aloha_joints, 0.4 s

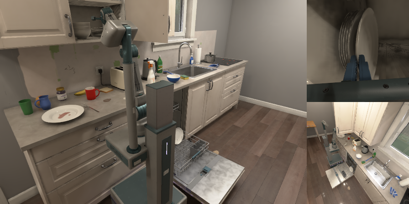R joints -4 6 -9 50 -14 61 -77, 599 -84 1484, 86 -29 -42, 41 -12 91, 4. Torso joints 426. Base. Camera -805 620 1508, 69 -60 -40, -66 -75 -1
[-0.066, 0.108, -0.150, 0.865, -0.242, 1.064, -1.345, 0.04, 0.426, 0.000, 0.000, 0.000]

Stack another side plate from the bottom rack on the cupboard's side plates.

[-0.068, 0.109, -0.153, 0.882, -0.251, 1.043, -1.325, 0.00, 0.427, 0.000, 0.000, 0.000]
